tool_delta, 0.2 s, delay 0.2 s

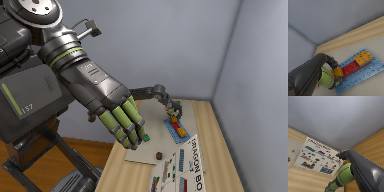R -64 211 218, 0 100 0, 91 0 -41, 96, tips 15 -12 123, 21 106 124, 4 106 125, -13 107 122, -28 104 102. L 179 588 666, 0 100 -1, -96 -1 -28, 26, tips 15 -26 124, 24 -67 125, 6 -67 125, -10 -42 56, -22 -42 51. Base. Camera 648, -1 54 84, 100 1 0

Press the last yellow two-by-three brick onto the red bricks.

R500500500 L500501509500500500485t502470489i498516495m499516494r500501501l501500500 B500500500
